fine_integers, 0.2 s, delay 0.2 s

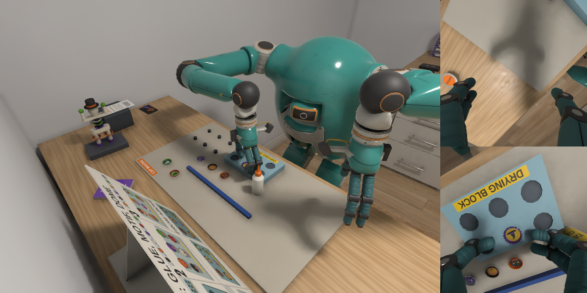R 433 12 35, -1 0 -100, 37 93 -1, 52, tips 0 -37 132, 12 32 131, -12 32 131. L 427 318 131, 0 0 -100, -82 -57 0, 126, tips 0 73 146, 12 -71 147, -12 -71 147. Base. Camera 880 443 557, -51 -63 -59, -75 66 -5
43322,1199,3511,-5923,-30723,53,5189,0,-3665,13215,1152,3242,13084,-1152,3226,13063,42732,31804,13122,-27865,14497,72,12610,0,7270,14550,1152,-7068,14667,-1151,-7090,14708,0,0,0

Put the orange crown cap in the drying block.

47303,-297,4133,1596,-31252,-36,4854,0,-3364,12935,1151,3213,13078,-1152,3194,13053,42735,31776,13133,-27865,14497,70,12610,0,7295,14556,1151,-7059,14675,-1152,-7113,14716,-3,-1,1
